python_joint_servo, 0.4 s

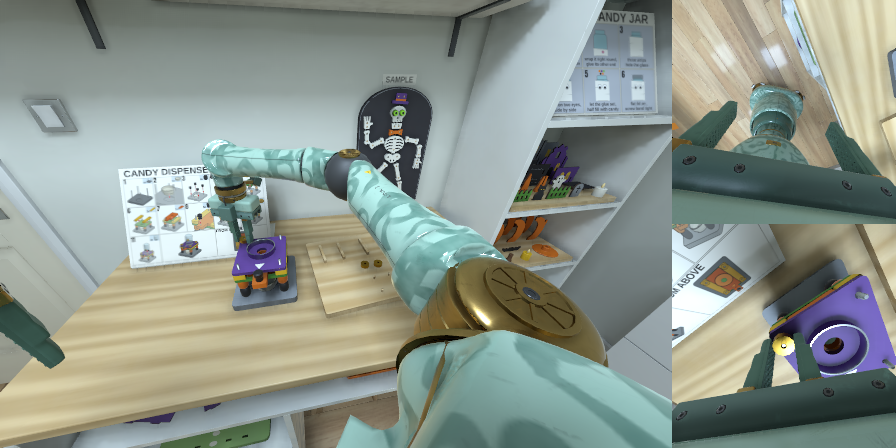R joints 110 45 -100 63 132 -108 122, 612 -380 127, 0 0 -100, -94 -35 0, 25. L joints 140 15 -100 98 161 -105 111, 412 18 285, 0 0 -100, 0 -100 0, 110. Torso joints 262. Base. Head -60 32. Camera 144 -77 479, 43 -73 -53, -86 -51 0
right.servo_j([1.922, 0.778, -1.752, 1.099, 2.311, -1.893, 2.133])
right.gripper.move(0.025)
left.servo_j([2.449, 0.264, -1.750, 1.708, 2.806, -1.830, 1.939])
left.gripper.move(0.110)
torso.move(0.262)
base.move(0.000, 0.000, 0.000)
head.move(-1.039, 0.555)

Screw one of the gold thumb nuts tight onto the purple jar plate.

right.servo_j([1.986, 0.767, -1.882, 1.100, 2.353, -1.818, 2.877])
right.gripper.move(0.016)
left.servo_j([2.449, 0.263, -1.750, 1.707, 2.806, -1.830, 1.939])
